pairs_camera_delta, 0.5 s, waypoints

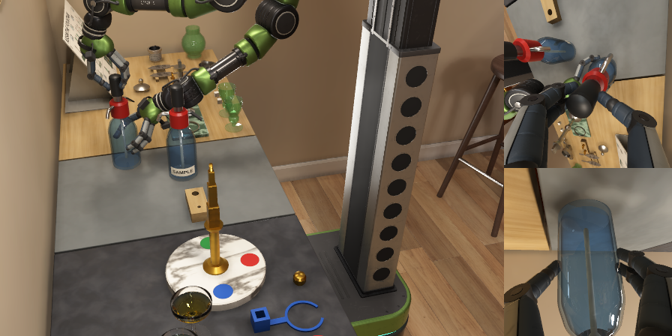R -374 -80 1664, -64 76 -8, 61 45 -65, 76, tips 0 -46 145, 12 47 146, -12 46 146. L -379 -232 1558, 30 80 52, -95 21 22, 26, tips 0 21 144, 12 -22 146, -12 -22 146. Base. Camera 951, 0 -82 -57

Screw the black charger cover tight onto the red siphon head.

R: position x=+0 y=-1 z=-2 rotation rx=+0.0 ry=-0.1 rz=+0.0 grip=-15 thumb thumb_x=+0 thumb_y=+30 thumb_z=-4 index index_x=+0 index_y=-25 index_z=-3 middle middle_x=+0 middle_y=-25 middle_z=-2 | L: position x=+0 y=-1 z=+0 rotation rx=+0.0 ry=-2.1 rz=-1.5 grip=+3 thumb thumb_x=+0 thumb_y=+2 thumb_z=+0 index index_x=+0 index_y=-2 index_z=+0 middle middle_x=+0 middle_y=-3 middle_z=+0 | base forward=-1 left=+1 turn_left=+0.0
